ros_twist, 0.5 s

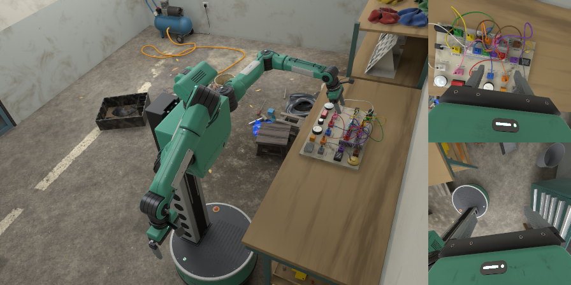R 263 -537 420, 0 0 -100, 0 -100 0, 110. L 573 596 252, 38 0 -92, 1 -100 0, 69. Base. Camera 822 -963 1471, -42 60 -68, 87 48 -12

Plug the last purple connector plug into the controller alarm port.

right_twist: {linear: {x: -0.001, y: 0.000, z: 0.000}, angular: {x: 0.00, y: 0.00, z: 0.00}}
right_gripper: {position: 0.110}
left_twist: {linear: {x: -0.092, y: -0.092, z: 0.045}, angular: {x: 0.00, y: 0.07, z: 0.00}}
left_gripper: {position: 0.090}
cmd_vel: {linear: {x: 0.000, y: 0.000}, angular: {z: 0.000}}
